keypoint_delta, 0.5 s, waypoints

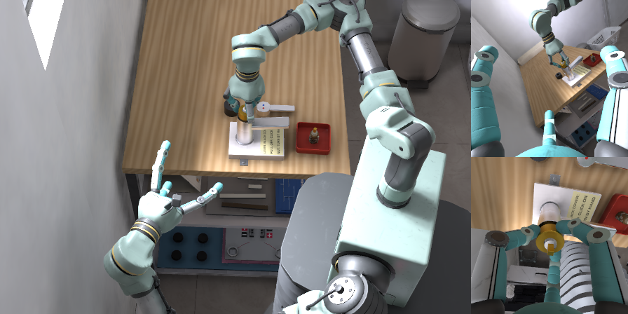R 47 1390 1124, 0 100 0, 92 1 -39, 33, tips 0 -23 146, 24 5 145, -15 20 145. L -96 1200 793, 41 7 91, 91 2 -42, 142, tips 0 82 147, 71 -41 147, -71 -41 147. Base. Camera 1535, 1 82 57, 100 -1 0

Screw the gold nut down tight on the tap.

R501500499511499481488499520t500520490i472498487m516473485 L501500500499500501499499501 B500500500
